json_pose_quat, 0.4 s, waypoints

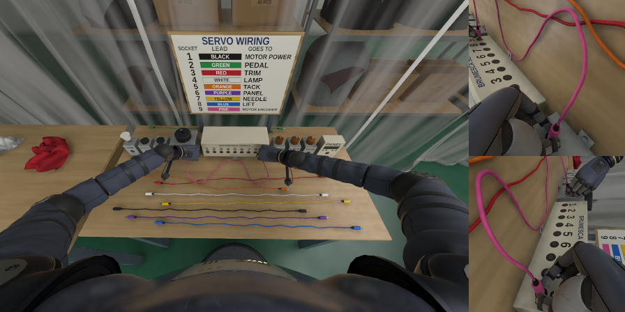R 597 -147 50, 71 0 -70, 6 100 6, 3, tips 15 34 123, 16 59 124, 7 45 63, -10 43 56, -22 42 51. L 605 225 46, 70 26 -66, -1 94 35, 2, tips 17 -33 124, 16 -55 125, 7 -45 63, -10 -43 56, -22 -41 51. Base. Head 0 54. Camera 119 0 698, 58 0 -81, 0 -100 0
{"right": {"position": [0.597, -0.147, 0.050], "rotation": [0.384, 0.036, 0.922, 0.015], "gripper": 0.003, "thumb": [0.015, 0.034, 0.123], "index": [0.016, 0.059, 0.124], "middle": [0.007, 0.045, 0.063], "ring": [-0.010, 0.043, 0.056], "little": [-0.022, 0.042, 0.051]}, "left": {"position": [0.605, 0.225, 0.046], "rotation": [0.376, 0.061, 0.910, 0.166], "gripper": 0.002, "thumb": [0.017, -0.033, 0.124], "index": [0.016, -0.055, 0.125], "middle": [0.007, -0.045, 0.063], "ring": [-0.010, -0.043, 0.056], "little": [-0.022, -0.041, 0.051]}, "base": [0.000, 0.000, 0.000], "head": [0.000, 0.950]}

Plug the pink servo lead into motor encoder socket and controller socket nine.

{"right": {"position": [0.593, -0.147, 0.044], "rotation": [0.383, 0.036, 0.923, 0.014], "gripper": 0.004, "thumb": [0.015, 0.033, 0.123], "index": [0.016, 0.060, 0.124], "ring": [-0.010, 0.043, 0.057], "little": [-0.022, 0.042, 0.052]}, "left": {"position": [0.614, 0.227, 0.045], "rotation": [0.380, 0.061, 0.908, 0.166], "gripper": 0.000, "thumb": [0.018, -0.060, 0.113], "index": [0.021, -0.032, 0.114], "ring": [-0.010, -0.043, 0.057]}, "base": [-0.001, 0.000, -0.001], "head": [0.007, 0.950]}
